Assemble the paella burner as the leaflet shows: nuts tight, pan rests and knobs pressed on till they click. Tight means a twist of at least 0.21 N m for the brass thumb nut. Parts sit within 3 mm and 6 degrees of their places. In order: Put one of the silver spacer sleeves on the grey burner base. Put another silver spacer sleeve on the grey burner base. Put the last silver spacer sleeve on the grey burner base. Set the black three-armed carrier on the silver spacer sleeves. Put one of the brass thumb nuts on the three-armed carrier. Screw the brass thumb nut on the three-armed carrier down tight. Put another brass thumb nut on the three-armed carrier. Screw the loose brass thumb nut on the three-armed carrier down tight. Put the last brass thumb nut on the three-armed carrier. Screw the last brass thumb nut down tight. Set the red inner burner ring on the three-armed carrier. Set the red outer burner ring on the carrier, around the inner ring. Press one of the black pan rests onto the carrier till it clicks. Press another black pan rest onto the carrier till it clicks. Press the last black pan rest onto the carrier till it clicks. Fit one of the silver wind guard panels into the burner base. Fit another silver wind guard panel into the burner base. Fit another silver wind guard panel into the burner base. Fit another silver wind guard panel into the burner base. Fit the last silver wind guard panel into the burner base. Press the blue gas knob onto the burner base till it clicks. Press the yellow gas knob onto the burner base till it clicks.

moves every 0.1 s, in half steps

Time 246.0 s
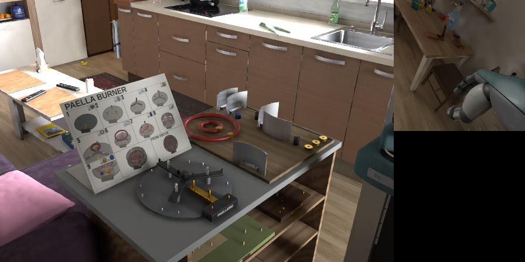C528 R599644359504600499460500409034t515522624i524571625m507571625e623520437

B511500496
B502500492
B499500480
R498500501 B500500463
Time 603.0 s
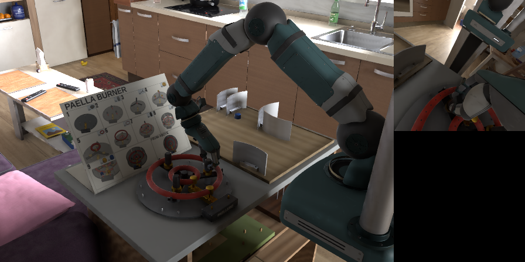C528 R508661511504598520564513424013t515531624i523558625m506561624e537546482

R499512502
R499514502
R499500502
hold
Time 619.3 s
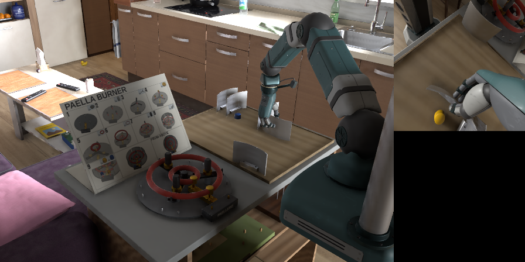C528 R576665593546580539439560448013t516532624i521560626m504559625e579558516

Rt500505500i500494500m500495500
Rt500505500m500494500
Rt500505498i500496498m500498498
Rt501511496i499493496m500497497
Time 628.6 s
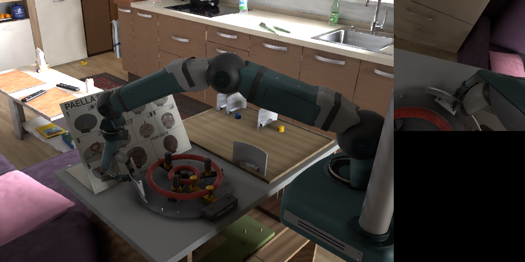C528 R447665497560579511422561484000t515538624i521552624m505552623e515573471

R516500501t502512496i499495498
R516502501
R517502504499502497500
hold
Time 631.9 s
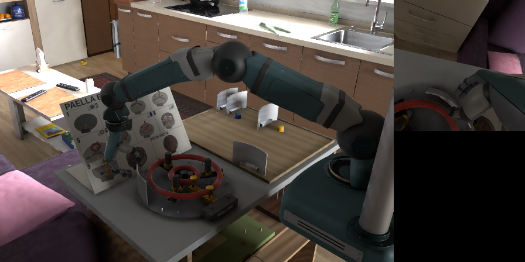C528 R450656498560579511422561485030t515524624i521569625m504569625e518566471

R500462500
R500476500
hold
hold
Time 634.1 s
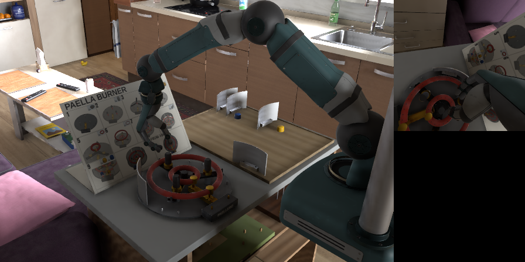C528 R475642508558579481425561525030t515524624i521569625m504570625e536543475

R588498541500568500500
R586498540500568500500
R583498538500566500500
R582500535500566500500i500501500m500501500
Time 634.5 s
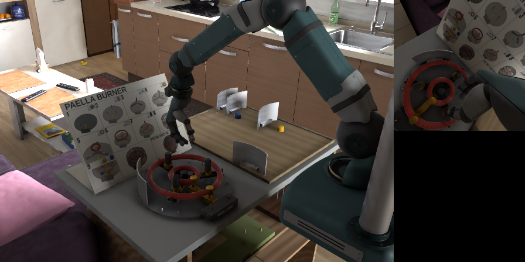C528 R491642515544580458442561555031t515524624i521570625m504570625e548535478

R582500535500568500500
R582500535500568500500
R582498532500566500500
R582498532500566500500t500499500
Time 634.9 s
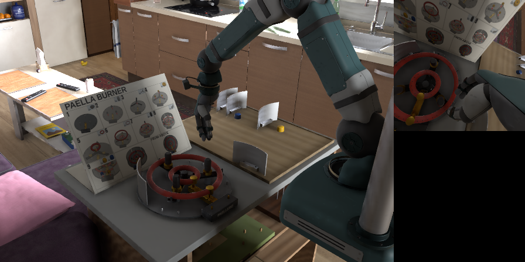C528 R509642522516580442480560577032t515524624i521571625m504571625e558530479

R584500532500566500500
R586500533500566500500
R589500532500566500500
R589498532500566500500i500501500m500501500
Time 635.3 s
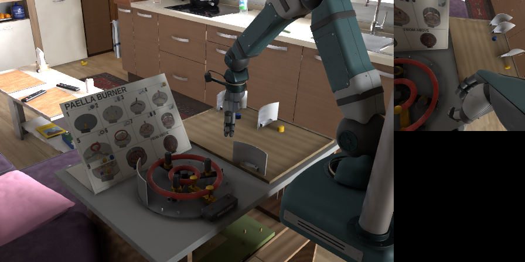C528 R526642529486580441518560578033t515523624i521571625m504571625e568526479

R589500532500562500500
R584502529500556500500
R574506525500546500500
R556514520500534500500
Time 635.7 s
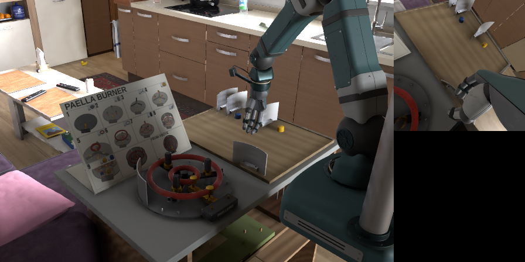C528 R542642535464580452548560564034t515523624i521571625m504572626e576524479

R533526512500520500500
R514528507500510500500
hold
hold
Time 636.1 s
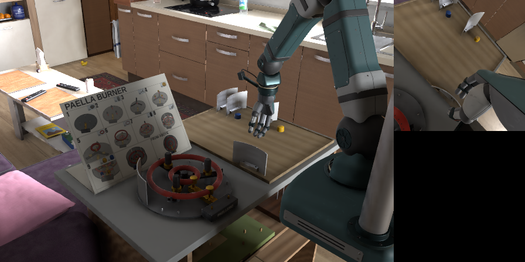C528 R547647537459580456554560559034t515523624i521571625m504572626e577525482

hold
R500500500
R500504500
R501522498
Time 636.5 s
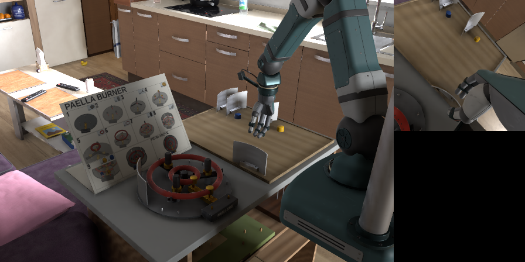C528 R547647537459580456554560559034t515523624i521571625m504572626e577525482

R501542498
R501554498
R501556498
R501552498
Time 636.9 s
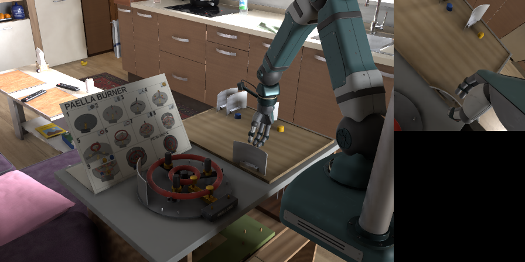C528 R547657537459580456554560559034t515523624i521571625m504572626e575529488

R500544500
R500534500
R500524500
R500514500
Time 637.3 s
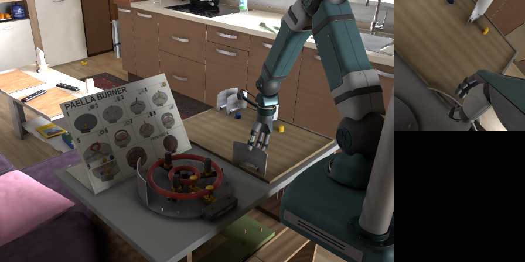C528 R547665537459580456554560559034t515523624i521571625m504572626e573533493

hold
hold
hold
Rt500504500i500495500m500495500
hold
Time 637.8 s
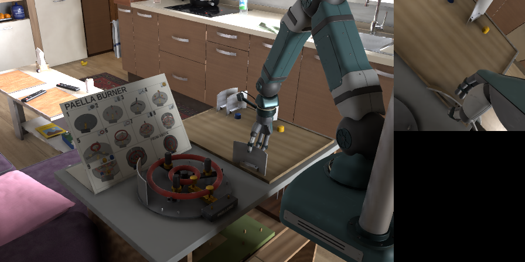C528 R547665537459580456554560559030t515525624i521569625m504569626e573533493

Ri500495500m500494500
Rt500503501i500495500m500494500
Rt500503501i500495500m500494500
Rt500504500i500495500m500494500
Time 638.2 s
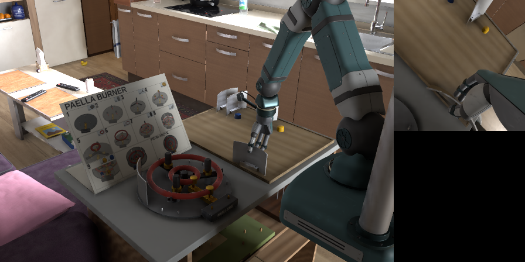C528 R547665537459580456554560559019t515528625i521563626m504562626e573533493

Rt500506500i500494500m500494500
Rt500506500i500494500m500494500
Rt500505500i500494500m500494500
Rt500500499m500499499
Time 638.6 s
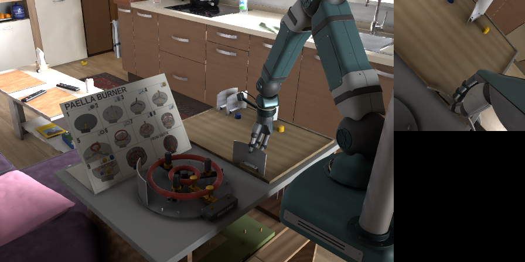C528 R547665537459580456554560559010t515532625i521558626m504557627e573533493

Rt500507498i500496498m500497498
Rt501513496i499493497m501496498
Rt501517495i499491496m501495498
Rt501514495i499491496m501494497
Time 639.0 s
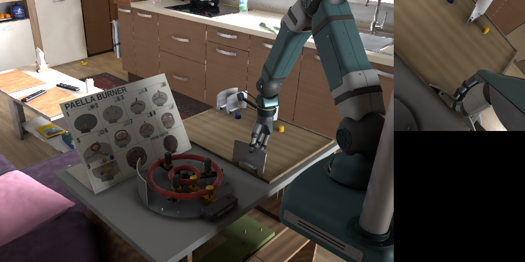C528 R547665537459580456554560559003t516538623i521556625m504556625e573533493

Ri500489496m500494497
R503502502500502500500t500510497
R511502509500504500500
R517498518498506499500
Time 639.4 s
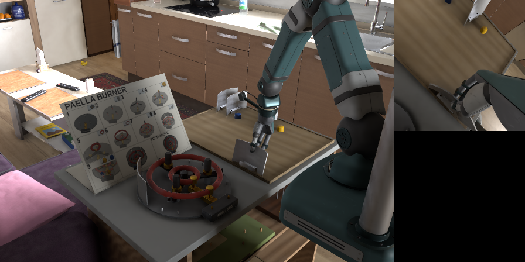C528 R549665539458580457555560558000t516539623i522553625m504553624e574534494

R521488523498508499500
R518470519500506500500t501511496m500495498
R511450509
R504436505500502500500
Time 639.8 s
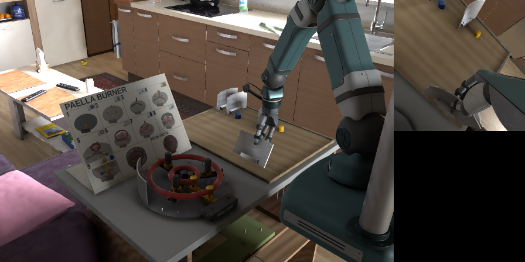C528 R552660542457580458557560556000t515539623i522553624m504553624e576532492

R503438502
R502440501
R500440500
R492432494500494500500
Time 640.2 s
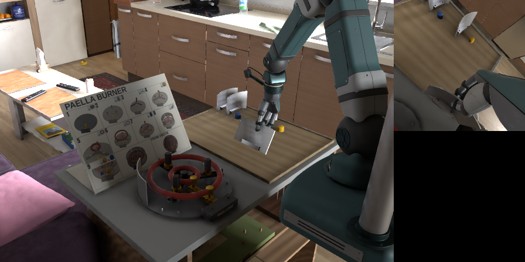C528 R552645542457580458557560556000t515539623i522553624m504553624e579526484

R482426483500484500500
R464434467500468500500
R443460448498448499500
R431482438498436499500
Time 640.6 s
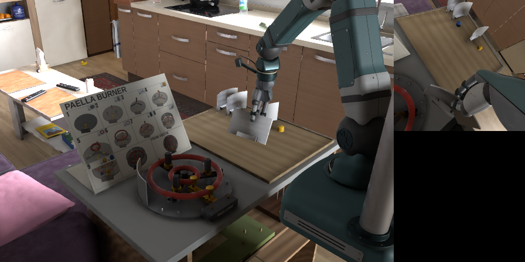C528 R543634533470580448540560569000t515539623i522553624m504553624e579521474

R431494438500430500500
R436498441500430500500
R439500443500430500500
R440502446500430500500
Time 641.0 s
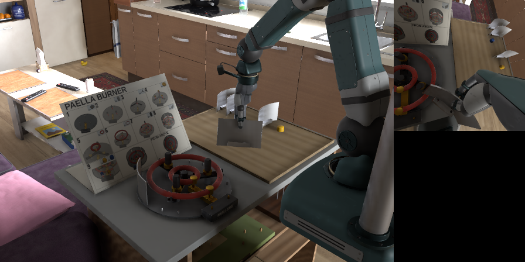C528 R531634521499580440501560580000t515539623i522553624m504553624e574521470

R441502447500430500500
R443500448500430500500
R446500448500430500500
R446502448500430500500
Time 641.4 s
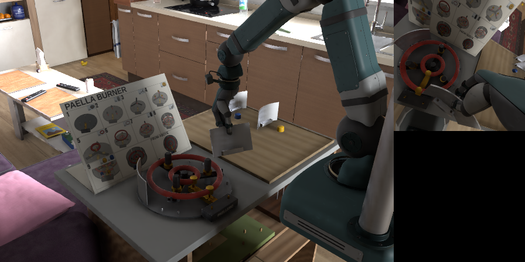C528 R522634511525580446466560573000t515539623i522553624m504553624e569521467

R449502447500430500500
R450502448500430500500
R450500448500430500500
R450500448500432500500
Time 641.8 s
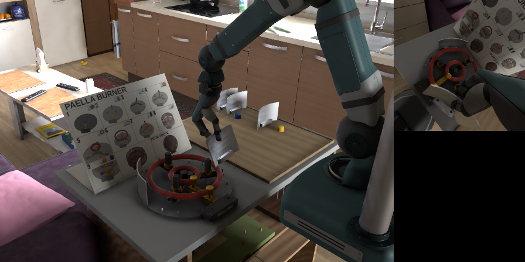C528 R511634500550580468432560543000t515539623i522553624m504553624e564522465

R451500446500432500500
R451500446500430500500
R453502445500430500500
R453502445502432501500
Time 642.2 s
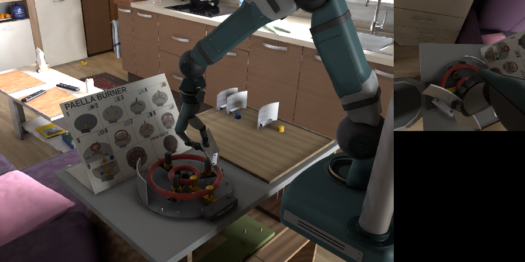C528 R501634490559580497420560505000t515539623i522553624m504553624e558523461

R454500443502432501500
R452500442500432500500
R450500441500430500500
R451500439500430500500
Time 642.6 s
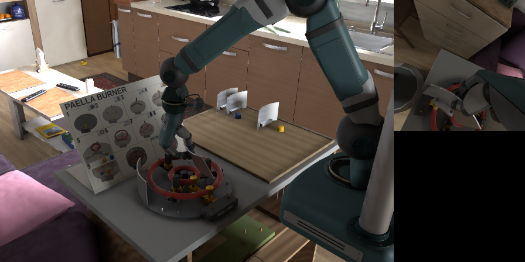C528 R491634479553580527427559465000t515539623i522553624m504553624e553525456

R451498436500432500500
R447504434500432500500
R442512431502432501500
R450532438502438501500
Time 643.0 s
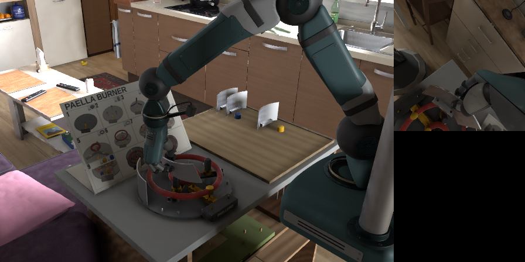C528 R480635467537580547449560438000t515539623i522553624m504553624e546528450

R463554454500448500500
R480568475500464500500
R492568490500482500500
R499560497t502511497i498492497m501494498
